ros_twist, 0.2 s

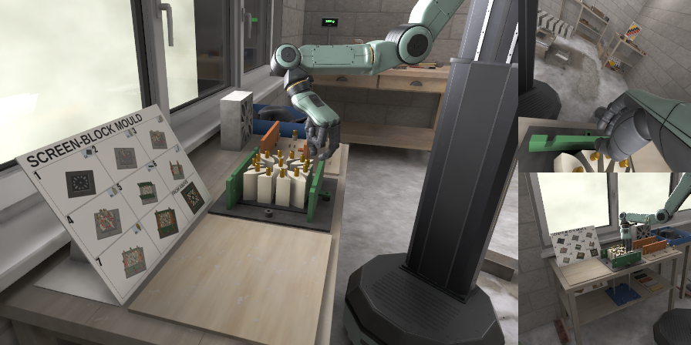R 511 -173 145, -2 -3 -100, -11 99 -2, 15, tips 19 39 149, 31 73 150, 8 73 150, -14 50 74. Base. Camera 1216 416 466, -59 -71 -40, -77 63 2

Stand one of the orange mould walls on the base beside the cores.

twist: {linear: {x: -0.044, y: -0.048, z: 0.003}, angular: {x: -0.01, y: 0.08, z: -1.18}}
gripper: {position: 0.015}
thumb: {thumb_x: 0.000, thumb_y: 0.000, thumb_z: 0.000}
index: {index_x: 0.000, index_y: 0.000, index_z: 0.000}
middle: {middle_x: 0.000, middle_y: 0.000, middle_z: 0.000}
ring: {ring_x: 0.000, ring_y: -0.002, ring_z: 0.008}
cmd_vel: {linear: {x: 0.000, y: 0.000}, angular: {z: 0.00}}
